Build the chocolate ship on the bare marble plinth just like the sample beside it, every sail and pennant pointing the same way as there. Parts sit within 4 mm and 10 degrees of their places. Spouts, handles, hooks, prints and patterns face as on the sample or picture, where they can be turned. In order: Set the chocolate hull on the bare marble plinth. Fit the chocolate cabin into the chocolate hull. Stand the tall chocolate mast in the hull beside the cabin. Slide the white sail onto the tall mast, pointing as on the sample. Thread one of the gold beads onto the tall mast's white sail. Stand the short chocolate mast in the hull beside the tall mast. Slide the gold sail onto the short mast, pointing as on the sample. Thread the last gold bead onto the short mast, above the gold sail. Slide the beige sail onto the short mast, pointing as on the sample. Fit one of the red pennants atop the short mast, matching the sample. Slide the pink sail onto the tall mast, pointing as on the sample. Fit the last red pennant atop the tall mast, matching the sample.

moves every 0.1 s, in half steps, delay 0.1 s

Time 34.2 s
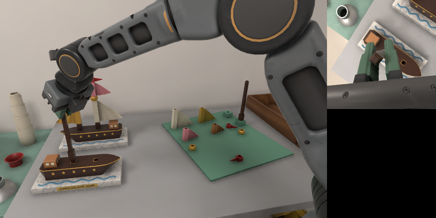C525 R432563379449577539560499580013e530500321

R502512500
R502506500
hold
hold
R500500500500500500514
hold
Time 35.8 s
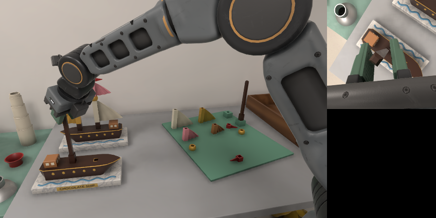C525 R432565379449577539560499580027e529501321

R519474487498500500500
R527464483498502498504
R541458486494510498500
R550460494488518496500
R555472514484528493500
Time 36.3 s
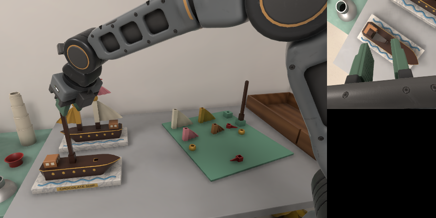C525 R440557375452579539564501577031e536496318

R559488532480534493500
R560504546480540491500
R560514556480544489500
R556520562484544489500
R556522562486544491500
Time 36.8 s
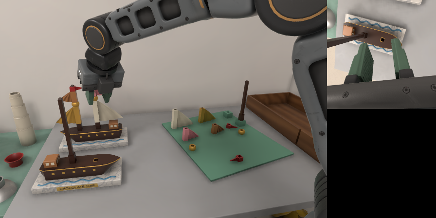C525 R456556386472588538587507549031e540495320

R556520562488546492500
R556520562490546490500
R556520562492546490500
R556520560494546490500
R558520562498546490500
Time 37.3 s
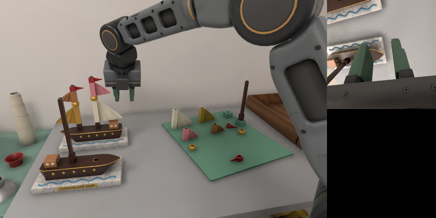C525 R472562403496593536600502507031e537499328

R556520562500546490500
R556518562502546488500
R556518562504546488500
R556518560506546488500
R558518560508546488500
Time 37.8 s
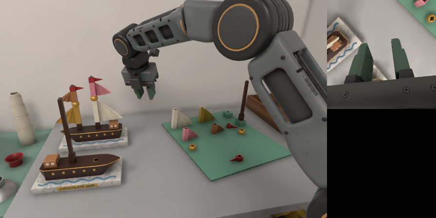C525 R486566418518592534594493468031e533506339

R556518562510546488500
R556518562514544489500
R556518560516542489500
R554520560516542489500
R552526558519542487500
